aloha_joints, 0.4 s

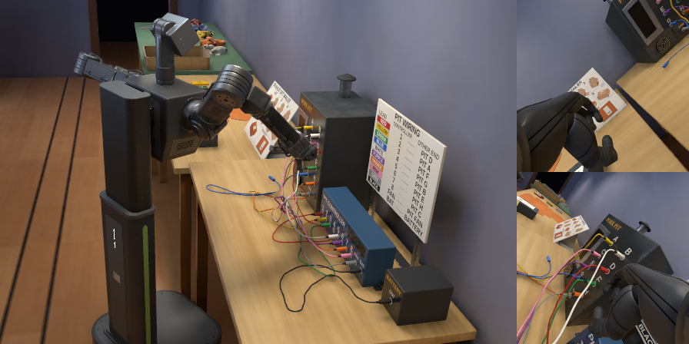R joints 31 139 -70 131 -148 -28 -122, 315 -424 237, 31 15 -94, 85 40 34, 13, tips 14 22 91, 14 58 92, 5 36 63, -8 34 56, -18 33 51. L joints 62 103 -85 135 62 -13 17, 403 293 161, 29 -17 -94, -81 47 -34, 13, tips 14 -21 90, 14 -58 91, 5 -36 62, -8 -34 56, -18 -33 50. Torso joints 740. Base. Camera -995 -1546 994, 64 65 -42, 73 -68 5
[1.078, 1.796, -1.491, 2.351, 1.086, -0.223, 0.304, 0.17, 0.014, -0.021, 0.090, 0.014, -0.058, 0.091, 0.005, -0.036, 0.062, -0.008, -0.034, 0.056, -0.018, -0.033, 0.050, 0.535, 2.425, -1.220, 2.282, -2.586, -0.493, -2.135, 0.16, 0.014, 0.022, 0.091, 0.014, 0.058, 0.092, 0.005, 0.036, 0.063, -0.008, 0.034, 0.056, -0.018, 0.033, 0.051, 0.740, 0.000, 0.000, 0.000]

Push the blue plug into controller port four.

[1.085, 1.793, -1.494, 2.353, 1.074, -0.230, 0.317, 0.17, 0.014, -0.021, 0.090, 0.014, -0.057, 0.091, 0.005, -0.036, 0.062, -0.008, -0.034, 0.055, -0.018, -0.033, 0.049, 0.532, 2.420, -1.221, 2.273, -2.587, -0.497, -2.135, 0.16, 0.014, 0.022, 0.091, 0.014, 0.058, 0.092, 0.005, 0.036, 0.062, -0.008, 0.034, 0.056, -0.017, 0.032, 0.050, 0.740, -0.032, 0.094, 0.000]
